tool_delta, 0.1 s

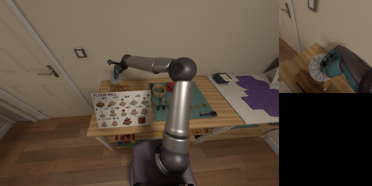R -198 502 609, -33 94 -12, -38 -1 92, 9, tips 18 31 124, 17 65 125, 6 45 62, -10 43 56, -22 41 51. Base. Camera 758, 0 76 65, 100 0 0

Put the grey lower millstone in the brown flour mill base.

R498499505500500500491t503525490i503475490m500500500r500500500l501500500 B500500500
